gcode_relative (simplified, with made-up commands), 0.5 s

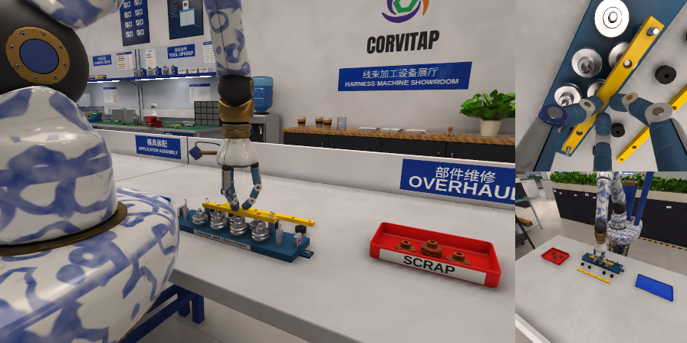R 441 13 888, 0 0 -100, 100 0 0, 12, tips 0 -7 147, 13 11 147, -14 11 148. Base. Camera -94 -361 1111, 84 50 -22, 52 -86 0

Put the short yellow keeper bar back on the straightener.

G91 G1 X0.4 Y0.6 Z14.4 A0.0 B0.0 C0.6 S34.5
M100 (thumb) 0.0 -18.7 -0.9
M100 (index) 10.0 4.6 0.1
M100 (middle) -9.5 4.9 -1.0
